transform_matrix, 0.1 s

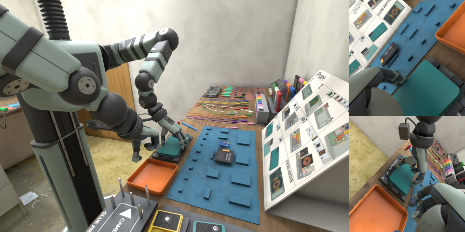R 399 -135 93, 0 0 -100, 25 97 0, 28, tips 13 11 91, 13 68 92, 5 37 63, -8 34 56. L 418 40 19, 0 -2 -100, -100 8 0, 72, tips 13 2 104, 20 -81 105, 5 -84 105, -9 -34 51. Base. Camera 615 -508 381, -29 88 -38, 95 29 -6
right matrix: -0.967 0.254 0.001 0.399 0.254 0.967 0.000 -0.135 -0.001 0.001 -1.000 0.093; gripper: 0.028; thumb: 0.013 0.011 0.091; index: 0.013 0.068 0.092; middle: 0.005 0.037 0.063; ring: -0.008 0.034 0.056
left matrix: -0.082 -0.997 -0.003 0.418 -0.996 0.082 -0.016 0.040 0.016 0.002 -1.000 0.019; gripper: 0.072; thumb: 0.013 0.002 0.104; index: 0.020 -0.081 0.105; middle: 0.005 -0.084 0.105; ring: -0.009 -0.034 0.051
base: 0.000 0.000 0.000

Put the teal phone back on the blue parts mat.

right matrix: -0.967 0.254 0.001 0.398 0.254 0.967 0.000 -0.135 -0.001 0.001 -1.000 0.093; thumb: 0.013 0.011 0.090; index: 0.013 0.068 0.091; middle: 0.005 0.036 0.062; ring: -0.008 0.034 0.055
left matrix: -0.081 -0.997 -0.001 0.419 -0.997 0.081 -0.017 0.041 0.017 0.000 -1.000 0.027; gripper: 0.053; thumb: 0.015 -0.033 0.101; index: 0.019 -0.065 0.106; middle: 0.005 -0.067 0.104; ring: -0.009 -0.035 0.050
